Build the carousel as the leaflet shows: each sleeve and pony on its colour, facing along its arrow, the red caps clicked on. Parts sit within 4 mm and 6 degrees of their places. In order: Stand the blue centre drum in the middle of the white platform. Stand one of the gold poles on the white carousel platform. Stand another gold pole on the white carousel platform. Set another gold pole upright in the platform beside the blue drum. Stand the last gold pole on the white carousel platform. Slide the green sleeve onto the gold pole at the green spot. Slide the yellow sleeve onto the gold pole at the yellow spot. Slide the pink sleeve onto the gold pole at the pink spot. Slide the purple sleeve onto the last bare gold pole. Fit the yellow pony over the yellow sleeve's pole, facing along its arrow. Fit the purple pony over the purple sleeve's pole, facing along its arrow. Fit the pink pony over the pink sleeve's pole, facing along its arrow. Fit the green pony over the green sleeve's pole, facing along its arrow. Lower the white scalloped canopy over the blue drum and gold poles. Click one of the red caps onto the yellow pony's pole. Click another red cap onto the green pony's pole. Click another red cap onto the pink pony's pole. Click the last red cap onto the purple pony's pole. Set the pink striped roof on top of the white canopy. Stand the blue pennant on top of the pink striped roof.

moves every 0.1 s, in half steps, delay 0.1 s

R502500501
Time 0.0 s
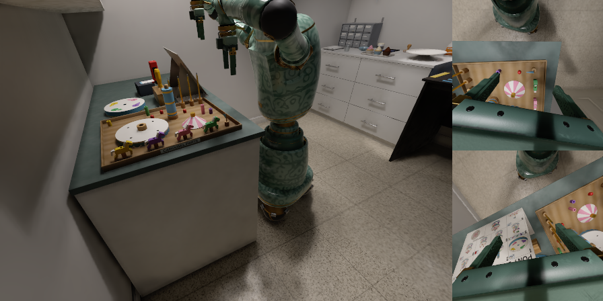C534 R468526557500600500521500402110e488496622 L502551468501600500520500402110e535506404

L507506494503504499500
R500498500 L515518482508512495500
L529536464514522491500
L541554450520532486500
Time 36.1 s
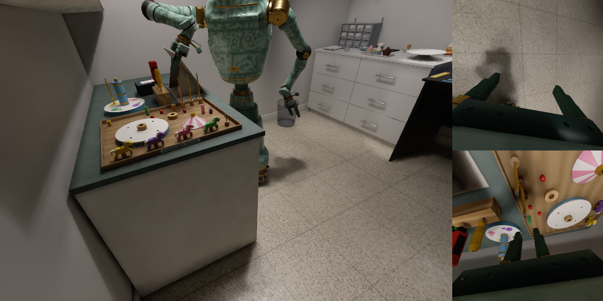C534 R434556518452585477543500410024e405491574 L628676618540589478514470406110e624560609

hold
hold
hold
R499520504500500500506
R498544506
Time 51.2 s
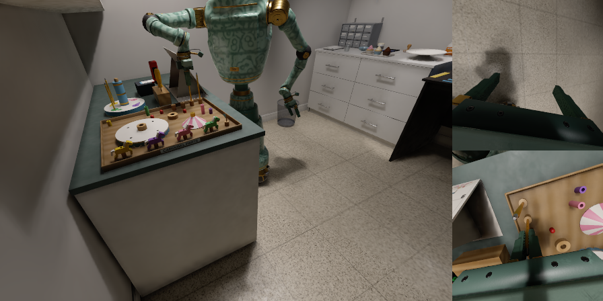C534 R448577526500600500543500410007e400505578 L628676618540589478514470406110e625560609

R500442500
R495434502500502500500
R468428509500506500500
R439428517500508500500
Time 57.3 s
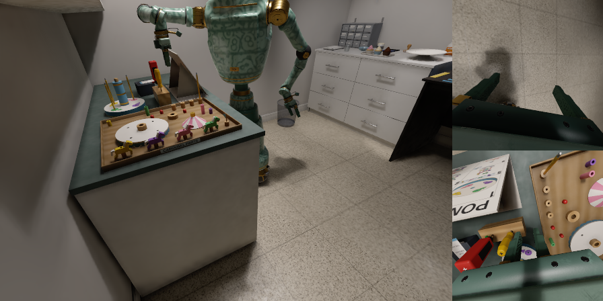C534 R426554538499600500546500411024e388493602 L628676618540589478514470406110e625560609

R624504477498474499500
R619510479498478499500
R611518480499480497500
R583528486501486498500
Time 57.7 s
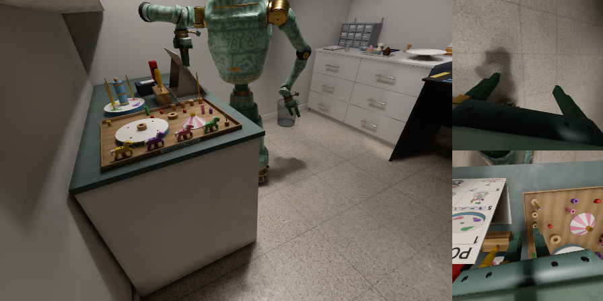C534 R450555533499600500561500420024e396493585 L628676618540589478514470406110e625560609

R551532492501492498500
R523522496
hold
hold
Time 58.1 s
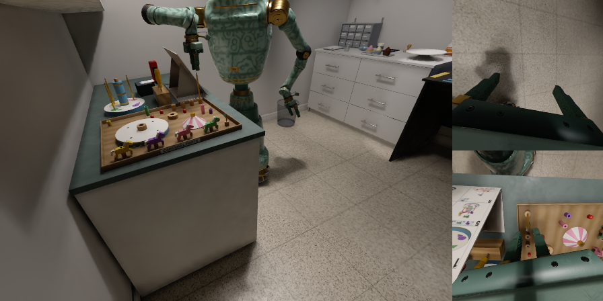C534 R460560532500600500565500424024e403495576 L628676618540589478514470406110e625560609

hold
R499522502500500500506
R499544502
R501558503
R499558502
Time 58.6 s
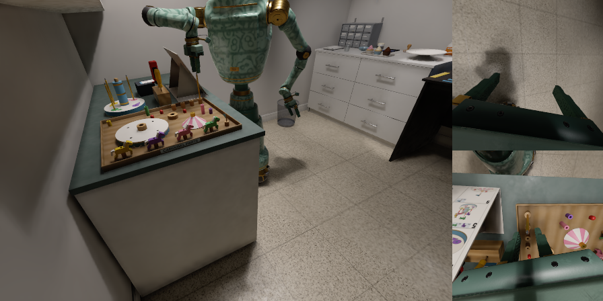C534 R460566532500600500565500424030e403500575 L628676618540589478514470406110e625560609

R499556502
R500546500
R502528501
hold
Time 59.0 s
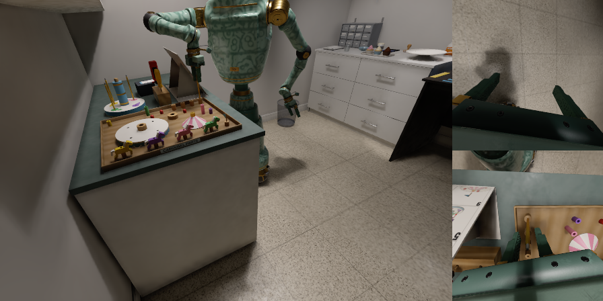C534 R460576532500600500565500424030e403504575 L628676618540589478514470406110e625560609

hold
hold
R500498500500500500497
hold
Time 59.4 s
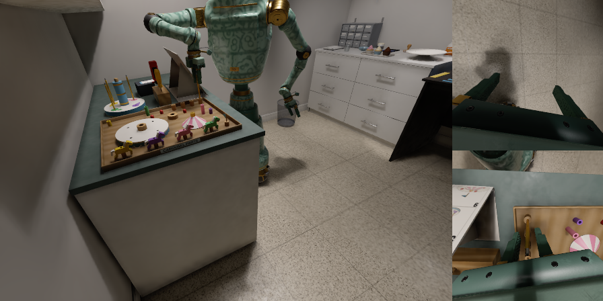C534 R460577532500600500565500424030e403505575 L628676618540589478514470406110e625560609

R500500500500500500497
hold
R499500502500500500497
hold
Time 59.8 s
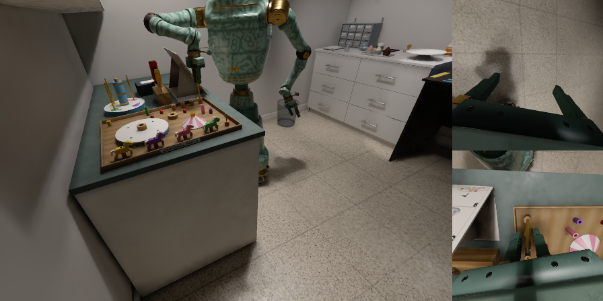C534 R460577532500600500565500424024e403505575 L628676618540589478514470406110e625560609

R500498500500500500497
hold
R500500500500500500497
hold
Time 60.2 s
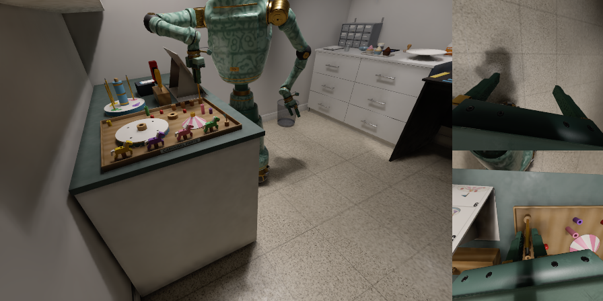C534 R460577532500600500565500424018e403505575 L628676618540589478514470406110e625560609

R499500502500500500497
hold
R500498500500500500497
hold
